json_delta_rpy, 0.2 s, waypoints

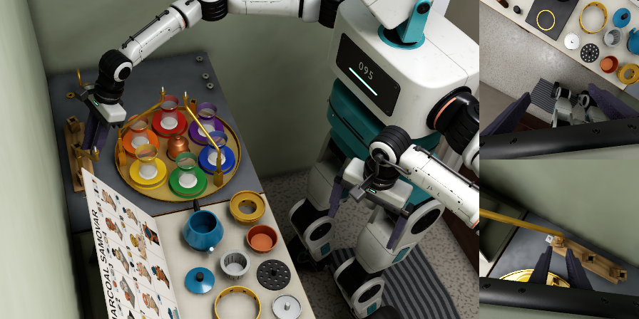R 693 -351 120, 38 4 -92, 11 -99 0, 30. L 300 240 258, 0 0 -100, 43 -90 0, 128. Base. Camera 957 722 1352, -36 -53 -76, -86 51 5

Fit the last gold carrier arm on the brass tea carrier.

{"right": {"position": {"x": 22.3, "y": 2.3, "z": -11.8}, "rotation": {"roll": 0.0, "pitch": 0.0, "yaw": 0.1}}, "left": {"position": {"x": 0.0, "y": -0.9, "z": 0.5}}, "base": {"forward": 0.0, "left": 0.1, "turn_left": 0.0}}
